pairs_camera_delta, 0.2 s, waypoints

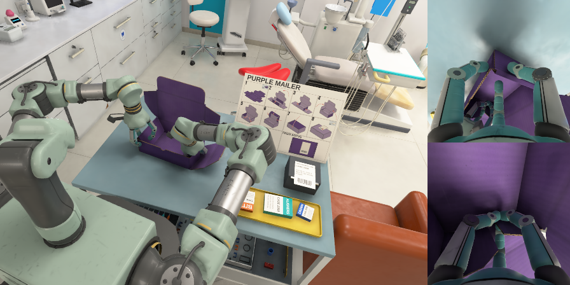R -72 34 1096, 10 31 94, 76 -63 13, 0, tips 0 -3 144, 4 5 145, -8 8 145. L -283 -18 1055, 2 67 74, -63 -57 53, 39, tips 0 26 147, 25 -14 147, -23 -13 147. Base. Camera 809, 9 -72 -69

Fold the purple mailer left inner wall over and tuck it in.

R: position x=+0 y=+14 z=+12 rotation rx=-1.0 ry=-0.8 rz=-0.5 grip=+35 thumb thumb_x=+0 thumb_y=+22 thumb_z=-16 index index_x=-29 index_y=-19 index_z=-29 middle middle_x=+33 middle_y=-22 middle_z=-28 | L: position x=+1 y=-1 z=+2 rotation rx=+0.0 ry=+0.1 rz=+0.0 grip=-15 thumb thumb_x=+0 thumb_y=-1 thumb_z=+0 index index_x=-5 index_y=+4 index_z=-2 middle middle_x=+0 middle_y=+0 middle_z=+0 | base forward=+0 left=+0 turn_left=+0.0
